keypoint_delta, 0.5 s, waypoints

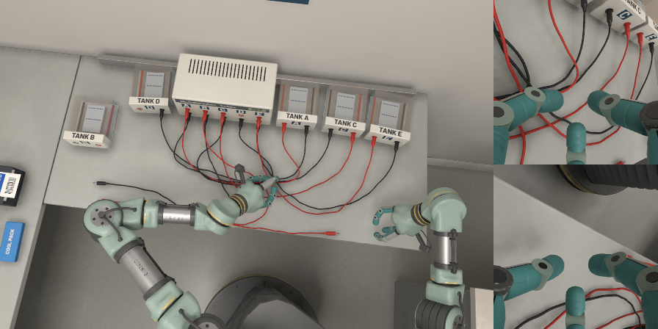R 406 1163 98, -40 90 -16, -92 -38 13, 26, tips 0 -20 147, 18 11 147, -18 10 147. L 73 1125 232, 62 60 50, 51 -80 31, 26, tips 0 20 147, 19 -10 146, -18 -10 146. Base. Camera 1242, 0 97 25, 100 0 0

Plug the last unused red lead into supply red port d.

R446522506463475454480481480t500500500i500500500m500500500 L615521430529527399513520419t500500500i500500500m500500500 B500500500
